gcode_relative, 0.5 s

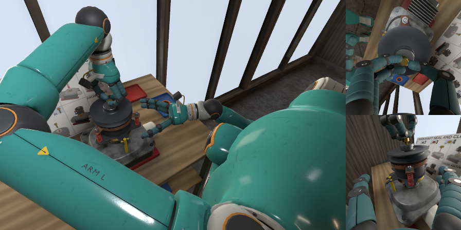R 423 37 228, 63 77 -10, 76 -64 -10, 126, tips 0 -82 142, 12 80 143, -12 80 143. L 501 102 289, -1 -1 -100, 96 28 -1, 6, tips 0 17 130, 12 -10 131, -12 -3 127. Base. Camera 72 326 708, 44 -55 -71, -73 -67 7

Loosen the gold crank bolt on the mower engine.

T2 G91 G1 X-0.2 Y-0.6 Z2.9 A0.5 B-0.3 C51.0 S0.0
T2 M100 (thumb) 0.0 -1.9 -0.6
T2 M100 (index) 0.0 0.9 0.8
T2 M100 (middle) 0.0 1.5 0.6
